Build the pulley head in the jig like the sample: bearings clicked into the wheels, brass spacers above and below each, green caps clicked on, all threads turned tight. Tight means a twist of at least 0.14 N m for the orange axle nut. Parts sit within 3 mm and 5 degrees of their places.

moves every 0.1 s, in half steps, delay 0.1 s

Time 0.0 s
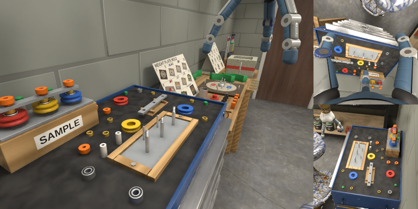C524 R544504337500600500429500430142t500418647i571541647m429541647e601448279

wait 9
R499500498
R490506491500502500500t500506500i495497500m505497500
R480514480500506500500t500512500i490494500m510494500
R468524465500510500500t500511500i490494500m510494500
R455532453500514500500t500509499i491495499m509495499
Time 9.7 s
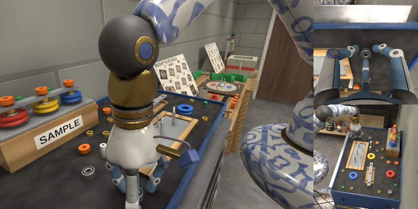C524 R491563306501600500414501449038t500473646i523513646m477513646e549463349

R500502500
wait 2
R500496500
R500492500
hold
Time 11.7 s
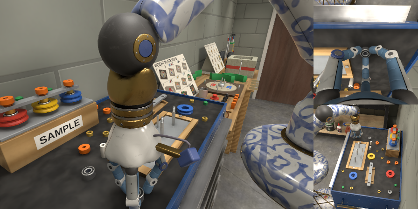C524 R491563306501600500414501449021t500481646i515509646m483509646e549463349

R494470507t500503499i497499499
R485458516
R471458537i496498498m504497498
R455468562
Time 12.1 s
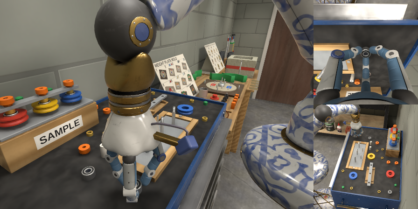C524 R489557308501600500414500449021t500481646i516509646m484510646e551461350

R447482582
R454490592500502500500t500504499i495498498m505496498
R469494599m506496497
R483494603
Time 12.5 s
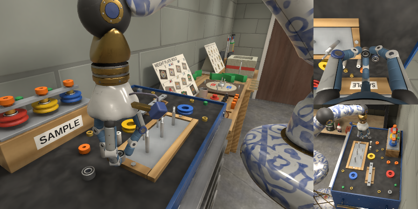C524 R480552323501600500414501449021t500481646i516509646m484509646e549463356

R493494605i494497498e513498551
R499494605t500505498
R502496606
R503496604
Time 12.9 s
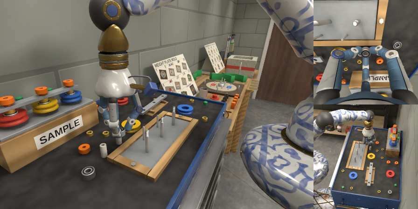C524 R477551345501600499414500450021t500481646i515509646m484509646e551463366

R503498593
R502500580
R502506557
R502510533
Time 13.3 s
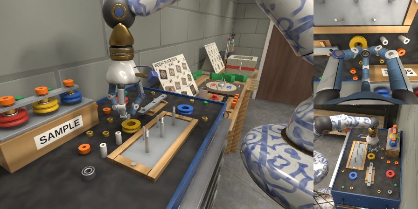C524 R478551364501600499414500450021t500481646i515509646m484509646e554463374

R500508517
R501506508
R501504502
hold
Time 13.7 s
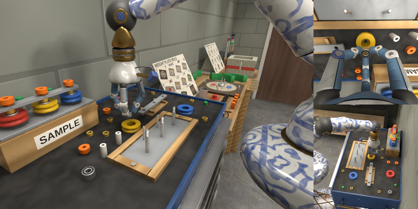C524 R478553370501600500414500450021t500481646i515509646m484509646e554464376

hold
hold
R505508496505500507500
R510518492510500515500
